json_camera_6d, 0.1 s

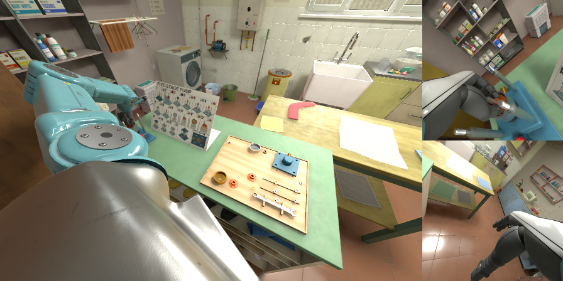R 536 394 51, 0 71 70, 92 -27 28, 96, tips 15 -12 123, 21 106 124, 4 106 125. L -450 -92 780, 0 71 70, 91 30 -30, 13, tips 15 -33 124, 24 -62 125, 7 -61 125. Base. Head 53 45. Camera 1458, 0 -71 -70
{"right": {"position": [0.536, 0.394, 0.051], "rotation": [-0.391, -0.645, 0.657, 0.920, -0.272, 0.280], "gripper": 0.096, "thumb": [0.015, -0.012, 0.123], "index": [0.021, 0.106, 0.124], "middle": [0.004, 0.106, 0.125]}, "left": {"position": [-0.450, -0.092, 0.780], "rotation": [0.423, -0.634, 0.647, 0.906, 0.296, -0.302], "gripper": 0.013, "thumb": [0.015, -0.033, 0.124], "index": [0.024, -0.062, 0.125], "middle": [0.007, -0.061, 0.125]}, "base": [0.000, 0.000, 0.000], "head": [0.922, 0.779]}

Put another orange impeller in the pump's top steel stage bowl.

{"right": {"position": [0.535, 0.394, 0.051], "rotation": [-0.391, -0.645, 0.657, 0.920, -0.272, 0.280], "gripper": 0.096, "thumb": [0.015, -0.012, 0.123], "index": [0.021, 0.106, 0.124], "middle": [0.004, 0.106, 0.125]}, "left": {"position": [-0.450, -0.093, 0.780], "rotation": [0.425, -0.634, 0.646, 0.905, 0.297, -0.303], "gripper": 0.012, "thumb": [0.016, -0.033, 0.124], "index": [0.024, -0.062, 0.125], "middle": [0.007, -0.061, 0.125]}, "base": [0.000, 0.000, 0.000], "head": [0.922, 0.779]}
